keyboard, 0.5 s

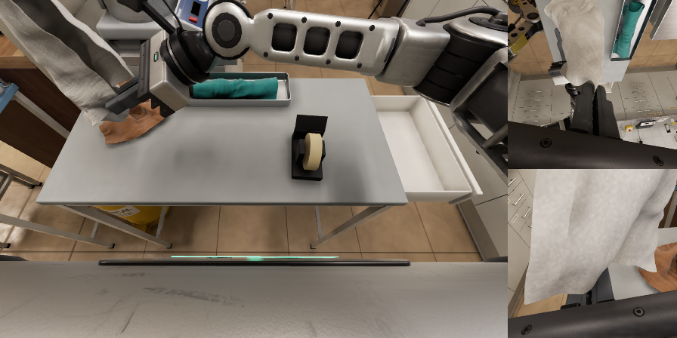R -214 245 247, -89 42 -17, -20 -2 98, 2. L -282 48 291, 54 84 12, 15 -23 96, 3. Base. Head 0 62. Camera 1253, 0 88 47, 100 0 0

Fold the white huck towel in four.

R> d58 r28 w1 i5 e4 l13 z3 L> a19 f27 w1 k4 q2 l6
